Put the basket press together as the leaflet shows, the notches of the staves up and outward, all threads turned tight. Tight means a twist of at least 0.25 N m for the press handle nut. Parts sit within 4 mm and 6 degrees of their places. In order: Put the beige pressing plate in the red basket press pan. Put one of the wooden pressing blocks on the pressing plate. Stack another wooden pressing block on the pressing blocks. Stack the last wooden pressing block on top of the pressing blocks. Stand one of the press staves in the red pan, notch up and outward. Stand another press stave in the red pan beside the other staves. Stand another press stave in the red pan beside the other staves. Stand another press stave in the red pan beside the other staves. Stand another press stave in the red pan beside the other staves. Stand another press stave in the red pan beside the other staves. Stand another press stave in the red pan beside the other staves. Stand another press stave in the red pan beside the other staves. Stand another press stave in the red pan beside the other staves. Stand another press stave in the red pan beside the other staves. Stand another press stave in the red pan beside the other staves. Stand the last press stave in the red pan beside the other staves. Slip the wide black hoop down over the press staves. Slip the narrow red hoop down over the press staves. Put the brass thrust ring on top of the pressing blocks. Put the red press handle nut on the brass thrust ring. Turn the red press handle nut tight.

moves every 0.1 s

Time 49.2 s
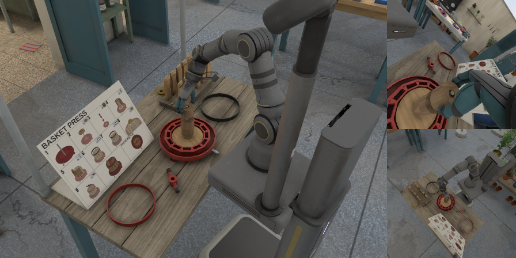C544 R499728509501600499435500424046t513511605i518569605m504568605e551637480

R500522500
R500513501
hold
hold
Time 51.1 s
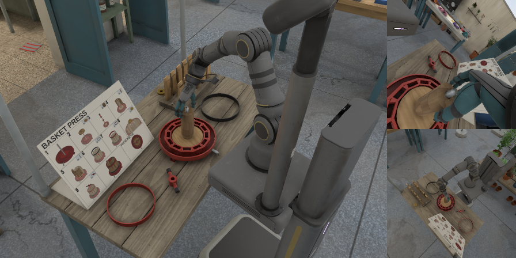C544 R499728510501600499435500424067t512499605i518579605m503579605e551637481

R499450509500506500500t500502500i500497500m500497500
R497463526500518500500m500499500
R495484544500531500500t500507501i500494501m500497500
R492503559500541500500t500503500i500496500m500496500
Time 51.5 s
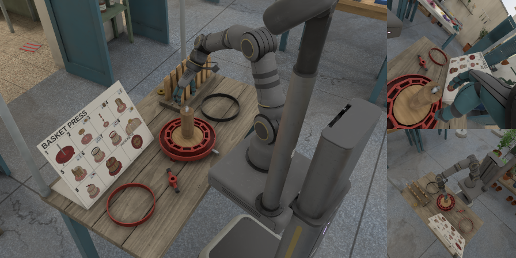C544 R497718518501600499420500439060t513503605i518575606m503577605e554635478

R491511566500546500500t500506500i500495500m500495500e492511516
R491514567500547501500t500506499m500495500e490512517
R491515568501547501500t500504500i500495500m500495500
R491515568501547501500t500503500i500495500m500495500
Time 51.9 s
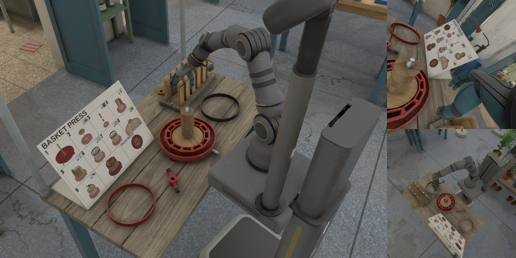C544 R494722539500600499401500486049t513509605i518569605m504571605e551639483

R491515568501548500500t500506500i500495500m500493500
R491515567501548500500t500509500i500495500m500495500
R491518564502546500500t500505500i500495500m500495500
R493528552502536500500t500504500i500495500m500495500
